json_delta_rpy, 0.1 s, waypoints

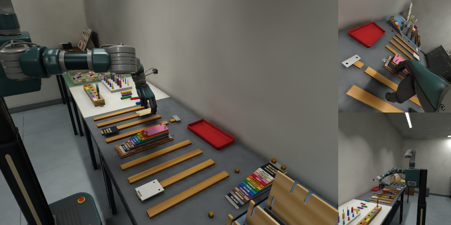R 542 -164 101, 0 -2 -100, -1 -100 2, 62, tips 15 8 125, 24 86 126, 6 86 125, -10 40 66, -22 39 59. Base. Camera 119 -1028 598, 47 74 -47, 85 -53 0

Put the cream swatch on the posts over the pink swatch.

{"arm": {"position": {"x": 20.7, "y": 71.2, "z": -6.1}, "rotation": {"roll": 0.1, "pitch": -0.1, "yaw": 0.0}, "grip": 0.66, "thumb": {"thumb_x": 0.1, "thumb_y": -0.6, "thumb_z": 0.0}, "index": {"index_x": 0.0, "index_y": -0.3, "index_z": 0.0}, "middle": {"middle_x": 0.0, "middle_y": -0.3, "middle_z": 0.0}, "ring": {"ring_x": 0.0, "ring_y": 0.0, "ring_z": 0.1}, "little": {"little_x": 0.2, "little_y": 0.0, "little_z": 0.1}}, "base": {"forward": -0.1, "left": 0.4, "turn_left": 0.0}}
